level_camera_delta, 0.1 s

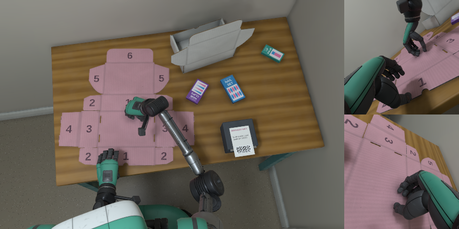R -145 1292 413, 6 100 -3, -92 6 39, 23, tips 15 28 124, 21 67 125, 4 66 125, -12 66 122, -28 69 109. L -217 1257 227, -2 88 47, 4 47 -88, 44, tips 15 -17 124, 21 -77 125, 4 -77 125, -12 -77 122, -27 -79 109. Base. Camera 2111, 0 95 31, 100 0 0

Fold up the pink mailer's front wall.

R503522495497499495506t500500500i503511502m500500500r500500500l500500500 L493524509500502500501t500500500i500500500m500500500r500500500 B500500500
